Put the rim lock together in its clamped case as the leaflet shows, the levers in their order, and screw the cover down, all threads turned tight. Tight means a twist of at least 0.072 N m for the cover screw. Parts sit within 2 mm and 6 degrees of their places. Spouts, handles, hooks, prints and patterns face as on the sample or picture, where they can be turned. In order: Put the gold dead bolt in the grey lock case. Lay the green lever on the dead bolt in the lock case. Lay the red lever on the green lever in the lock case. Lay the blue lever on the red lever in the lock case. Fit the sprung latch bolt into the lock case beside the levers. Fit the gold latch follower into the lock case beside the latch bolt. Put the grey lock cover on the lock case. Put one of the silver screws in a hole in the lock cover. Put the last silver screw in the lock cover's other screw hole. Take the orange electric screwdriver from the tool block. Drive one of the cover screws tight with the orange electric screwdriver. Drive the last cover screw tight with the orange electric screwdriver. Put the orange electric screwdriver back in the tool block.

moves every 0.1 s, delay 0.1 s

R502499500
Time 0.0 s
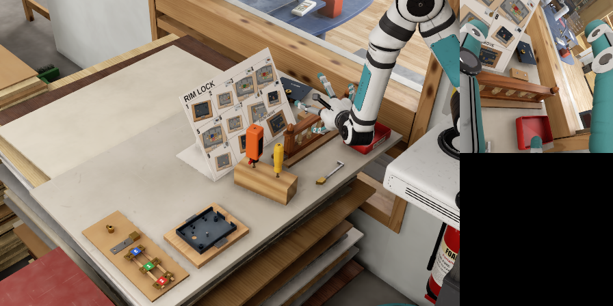C539 R569753623480529594598511517158t500410647i585472647m553573647r447573647l415472647e602635561

Ri502499499l498499499
Ri510497495l490497495
Ri519494489l481494489
Ri518494489l482494489
Ri516495489l484495489
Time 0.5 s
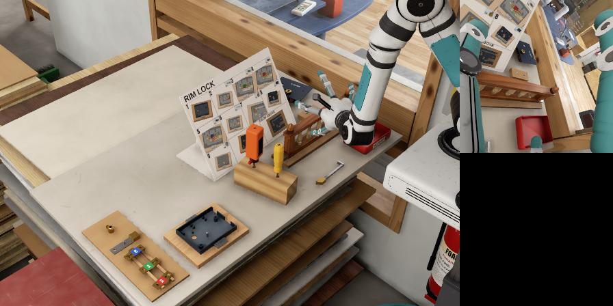C539 R569753623480529594598511517158t500410647i601467638m553573647r447573647l399467638e602635561

Ri512496491l488496491
hold
hold
R501498499
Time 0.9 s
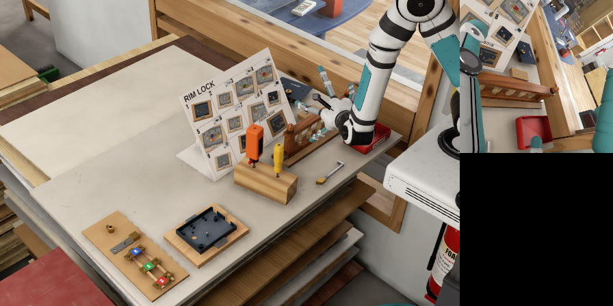C539 R569753623480529594598511517158t500410647i612463629m553573647r447573647l388463629e602635561

R499490494499503503500t500504500m498497500r502497500
R497479488498507506500t500507500m496494500r504494500
R493464480496512509500t500510500m494492500r506492500
R491456474495516512500t500510500m494492500r506492500
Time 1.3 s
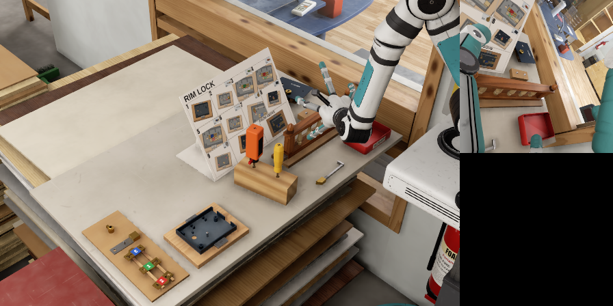C539 R568747619485530594598517510153t500416647i613463629m550568647r450568647l387463629e606632558

R489464472494518514500t500509500m494492500r506492500
R487480474493519515500t500507500m494491500r506491500
R483494476492520516500t500505500m494491500r506491500
R481501476491522517500t500505500m494491500r506491500
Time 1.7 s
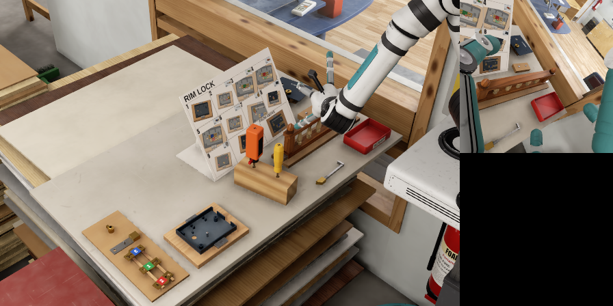C539 R563735607503538592591537482128t500427647i613463629m542558647r458558647l387463629e618626552

R480502478491522518500t500506500m493491500r506491500
R479502480491522518500t500507500m493491500r507491500
R478502482491522518500t500508500m493491500r507491500
R476502483491522517500t500508500m493491500r507491500
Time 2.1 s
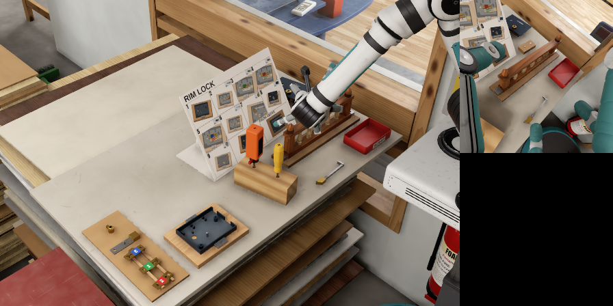C539 R555737598520553582568553450105t500434647i613463629m534547647r465547647l387463629e613629550

R473504485490522517500t500508500m493491500r507491500
R471506486490522517500t500508500m493491500r507491500
R470508487490522517500t500509500m493490500r507490500
R469510487490522517500t500510500m493490500r507490500
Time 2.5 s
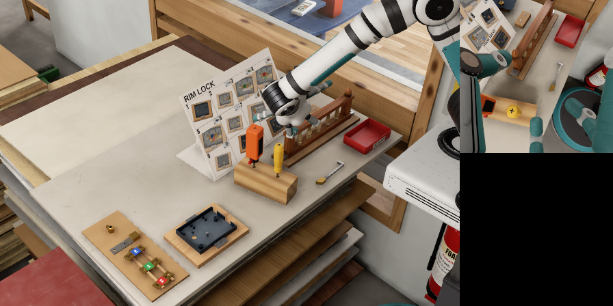C539 R543740590529570565533557425081t500444647i613463629m526537647r473537647l387463629e606632551

R467511488489522517500t500510500m493490500r507490500
R465511488489522517500t500511500m493490500r507490500
R463511489489522517500t500511499m496495499r504495499
R461512488489521517500t500511499m497496499r503496499
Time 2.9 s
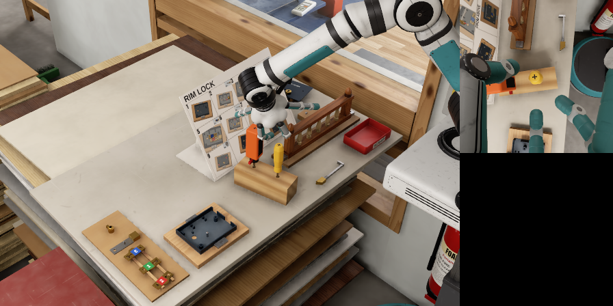C539 R525746583527587541488545411051t500459647i613463629m518524647r482524647l387463629e596639554

R462517489489520515500t500511500
R463525490490519514500t500503500
R467538492491517512500t500505498i499501501m496494498r505494498l501501501
R471550493492515511500t500501500i500501500m500499500r500499500l500501500
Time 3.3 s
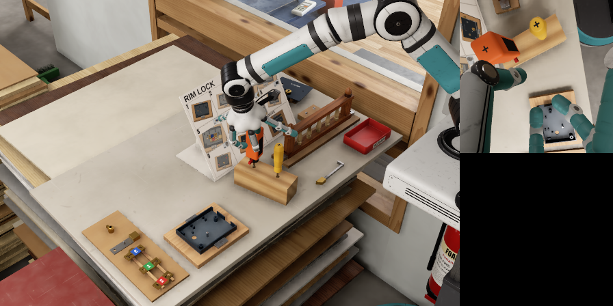C539 R510755579518596523459528414043t500467647i613463629m516523646r483523646l387463629e590645557

R473556492492513510500t500504501i500500499l500500499
R473556492492513510500i501499499r498502501l499499499
R473555493493512510500t500503498i500499500m498498499r502498499l500499500
R475552494493511509500t500502500i501500500m500501501r500501501l499500500
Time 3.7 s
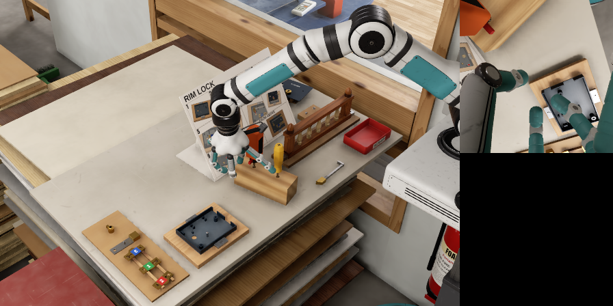C539 R497778575509599508439512422039t500471647i613463629m516521646r484522646l387463629e578658560

R480541495494509507500
R487528496496507505500t500500501m501502501r499502501
R494513497498503503500
Ri501499499l499499499
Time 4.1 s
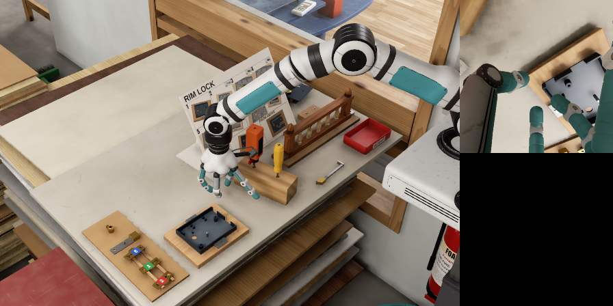C539 R489794572501600500429501430038t500473647i612464630m516522647r484522647l388464630e571671562

R502499500
hold
hold
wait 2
R503498500
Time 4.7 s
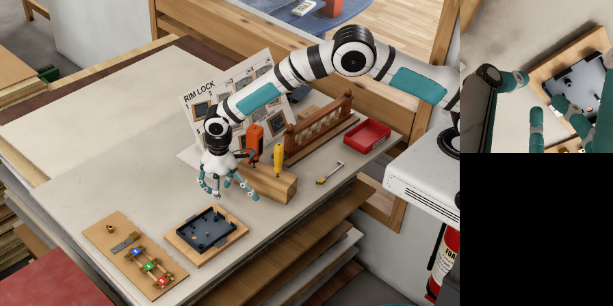C539 R488794572500600500429500430039t500473647i613463629m516522647r484522647l387463629e571672562

hold
hold
hold
B501503500
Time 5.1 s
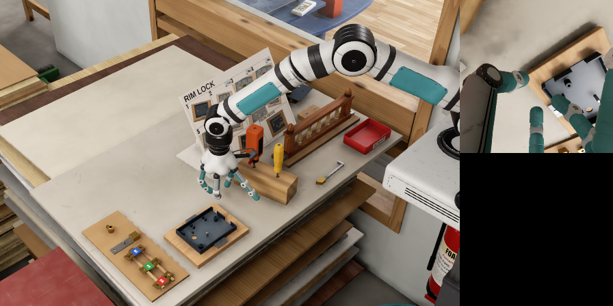C539 R489794572500600500429500430039t500473647i613463629m516522647r484522647l387463629e571671562

B503511500
B507522500
B511534500
B514545500
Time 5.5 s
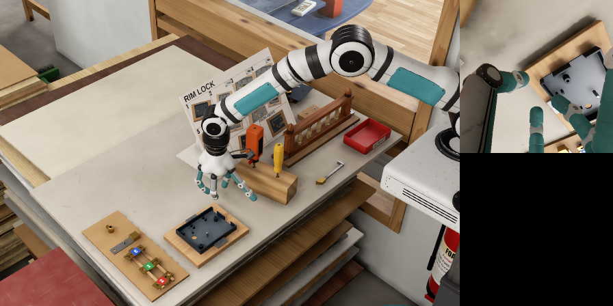C539 R486794571500600500429500430039t500473647i613463629m516522647r484522647l387463629e567672560

B516554500
B518559500
B519562500
B520563500
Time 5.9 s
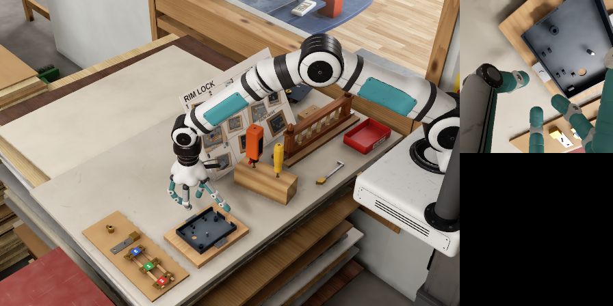C539 R465794559500600500429500430039t500473647i613463629m516522647r484522647l387463629e547672549

B519561499
B518557499
B516551500
B513543500
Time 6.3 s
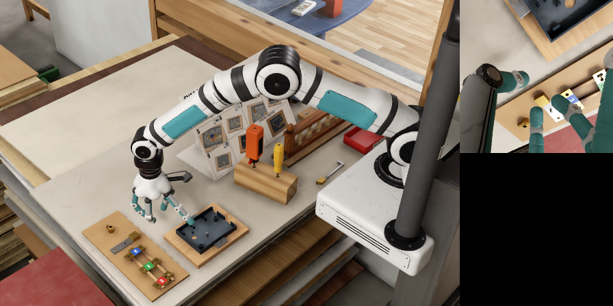C539 R438794545501600500429500430039t500473647i613463629m516522647r484522647l387463629e518671534

B510532500
B506521500
B503509500
hold
